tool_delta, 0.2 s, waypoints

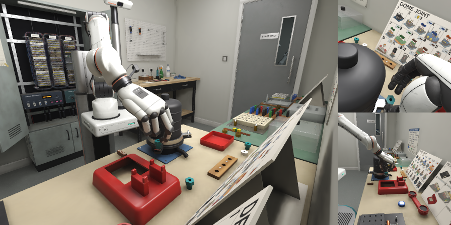R -41 248 567, 14 96 23, 84 0 -54, 34, tips 21 39 176, 33 94 178, 9 94 178, -14 57 94, -30 56 85. Base. Camera 361, 0 29 96, 100 -1 0

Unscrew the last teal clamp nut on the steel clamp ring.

R495499511500500500494t501506499i500498500m500496499r500500498l500500498
